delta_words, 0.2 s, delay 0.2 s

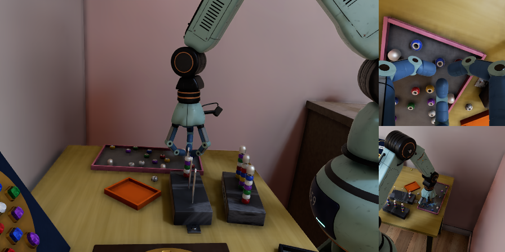R 23 298 710, 8 100 0, -9 0 -100, 18, tips 0 -17 133, 15 9 132, -14 8 132. Base. Camera 1150, 3 29 96, 100 -9 0

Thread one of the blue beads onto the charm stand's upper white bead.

R down 6 away 2 tipaway 0 close 1t500500500i499500500m500500500 B500500500
